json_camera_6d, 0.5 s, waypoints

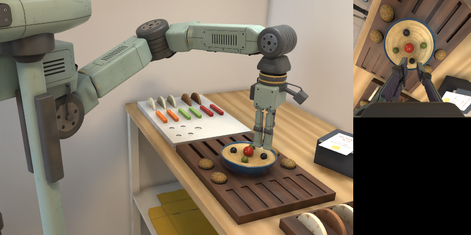R 222 54 957, -2 93 38, 55 -31 78, 22. Base. Camera 517, 2 -93 -38
{"arm": {"position": [0.222, 0.054, 0.957], "rotation": [-0.835, -0.222, 0.503, 0.550, -0.306, 0.777], "gripper": 0.022}, "base": [0.000, 0.000, 0.000]}

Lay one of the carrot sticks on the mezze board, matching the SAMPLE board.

{"arm": {"position": [0.165, -0.017, 1.006], "rotation": [-0.754, -0.259, 0.604, 0.656, -0.277, 0.702], "gripper": 0.022}, "base": [0.000, 0.000, 0.000]}
